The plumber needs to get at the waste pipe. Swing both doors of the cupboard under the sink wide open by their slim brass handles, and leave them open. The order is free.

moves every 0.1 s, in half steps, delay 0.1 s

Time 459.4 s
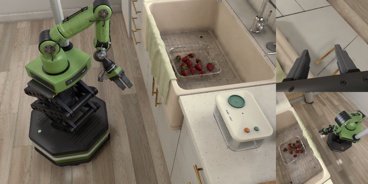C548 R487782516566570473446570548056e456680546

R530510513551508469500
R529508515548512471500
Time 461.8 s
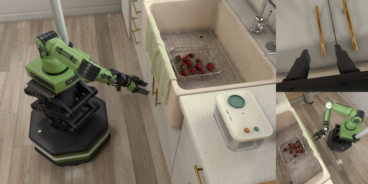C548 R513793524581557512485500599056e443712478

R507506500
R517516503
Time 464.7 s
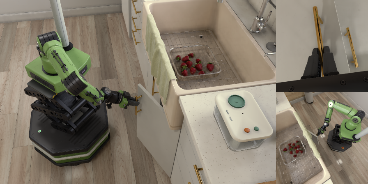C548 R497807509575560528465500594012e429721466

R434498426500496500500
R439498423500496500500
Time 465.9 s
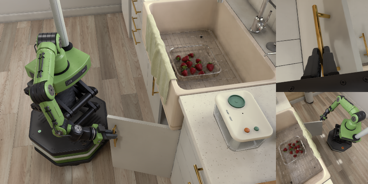C548 R470807450578555531463500593012e393726454

R509496401501514494500
R514496412501516494500
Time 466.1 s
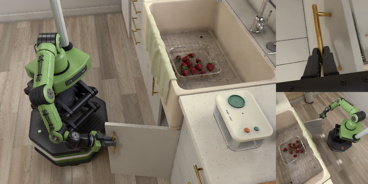C548 R470807439580553529466500594012e392733455

R516496422501516494500
R515496440501514494500
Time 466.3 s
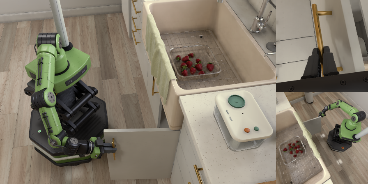C548 R471806431582551525471500596012e393740457

R514496452501512497500
R512496471501510497500
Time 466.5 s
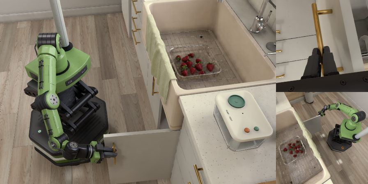C548 R472806427583550523473500596012e394744458

R508498483501506497510
R504498492502504499507
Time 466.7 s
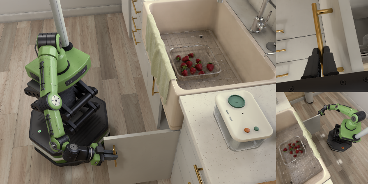C548 R473806424584550521476500597012e396748460

R504498495500504500500
hold
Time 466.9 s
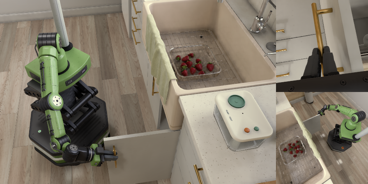C548 R473806423584550520477500597019e397749460

hold
hold
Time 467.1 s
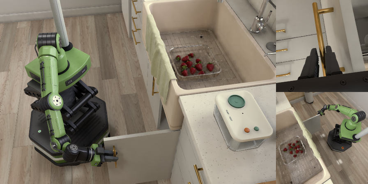C548 R473807423584550520477500597019e397749460

hold
R500496500
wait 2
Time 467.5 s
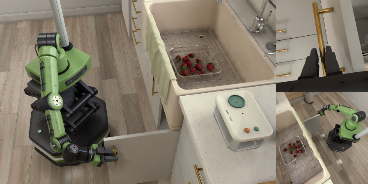C548 R473806423584550520477500597019e397749460

R499498503
hold
hold
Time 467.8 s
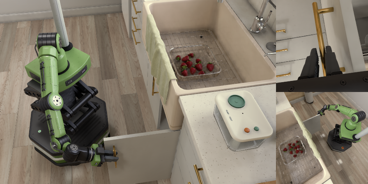C548 R474806423584550520477500597019e397748460

hold
hold
R501496502
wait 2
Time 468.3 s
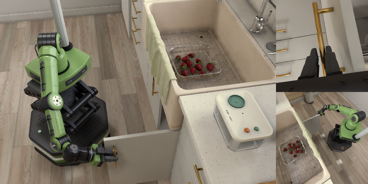C548 R474806423584550520477500597019e397748460

hold
R493494500
R482488498499500503500
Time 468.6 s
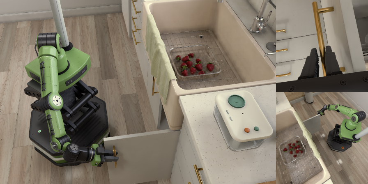C548 R474806423584550520477500597019e397748460

R467474493499500506500
R455458489498500508500
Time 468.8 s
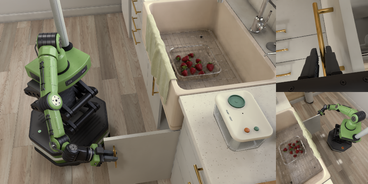C548 R471805423584551520477500597019e394744458

R457438483498500508500
R471418474497504507500
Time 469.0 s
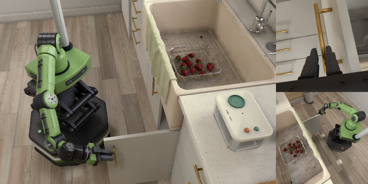C548 R466800421582554519478499597019e390735456

R493404476496508505500
R512396485497508502500
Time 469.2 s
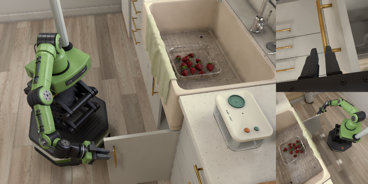C548 R464791417581556517480500598019e388724454

R523400513498508501500e495384503
R526412543498508501500e495376511
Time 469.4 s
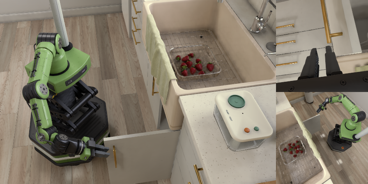C548 R465783416581556514482501598019e388719454

R528432572498508501500e502380521
R531452590499508503500e509398525
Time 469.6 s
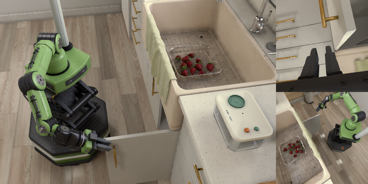C548 R469771422582557510486502599019e388699456

R530470600501506502500e515418526
R531484604500504500500
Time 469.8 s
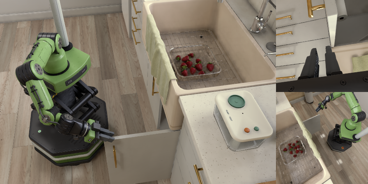C548 R472767432581558507490502599019e389690459

R529492606499504498500
R529500606500504500500
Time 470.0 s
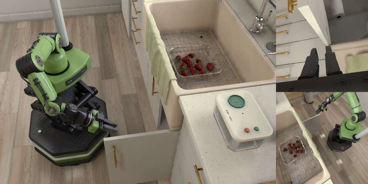C548 R476766443582557506491503600019e392684461

R529502606498504501500
R528506604498504501500
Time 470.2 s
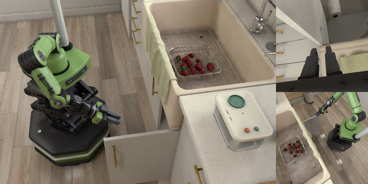C548 R478766451582557504493503600019e393683462

R526508605500504500500
R526510605500504500500
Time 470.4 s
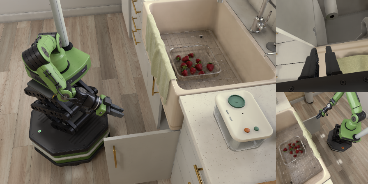C548 R481767462582558503494503600019e398680464

R528514604498504501500
R528514604498504501500
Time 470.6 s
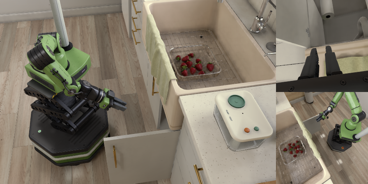C548 R484768474582558501496503600019e403681465

R527516602499504503500
R526518601501504502537
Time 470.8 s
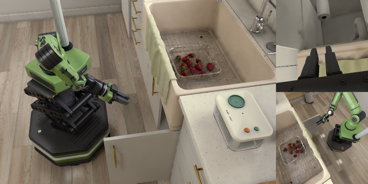C548 R487770485581558500497504600019e411682467

R526522601500504500500
R526524601498504501500
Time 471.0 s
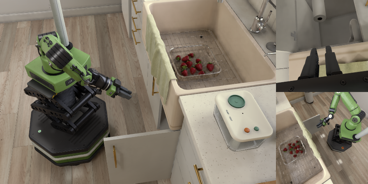C548 R490772496581559499499504600019e420684470

R526526601
R524528599500500500500
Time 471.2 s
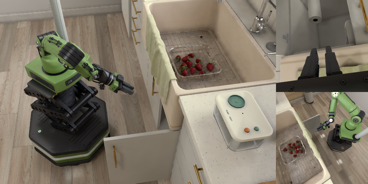C548 R493775507581559497500504600019e432686477

R524534599502498499500
R528536597504496499500e597498702
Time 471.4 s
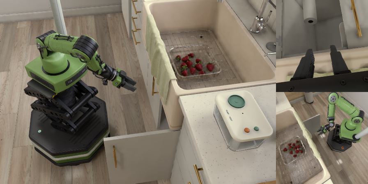C548 R496779517581559497500504600044e445686490

R533538593504496499500e570508712
R538540590504496499500e543526699
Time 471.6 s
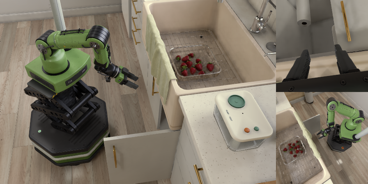C548 R499783528581559500499503600056e456686510

R543544584503498498500e525546661
R548550573502500499500e514558613
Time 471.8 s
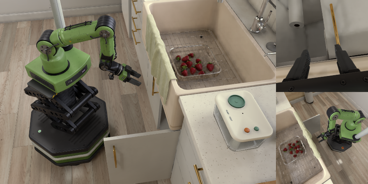C548 R503788538581558502497501600056e461689531

R556552549502504499500e512560562
R562550521500506500500e511556524
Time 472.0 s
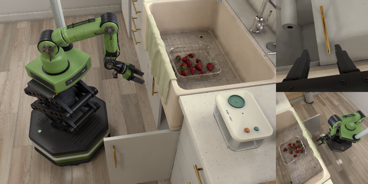C548 R508793547582558503496500600056e462695543

R558544505500506500500e509546503
R549538499e507540500
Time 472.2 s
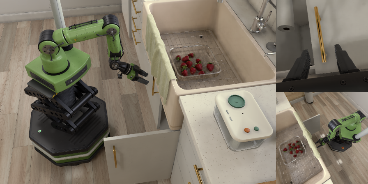C548 R517800550582557501498500600056e464703547

R538528496500502500500e506534498
R528520498500502500460
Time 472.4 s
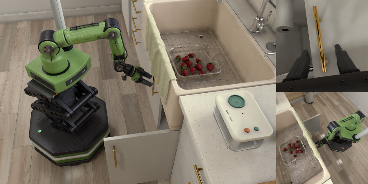C548 R522804550582557501499500600056e465707547

R516512499500502500460
R509506499501502502460
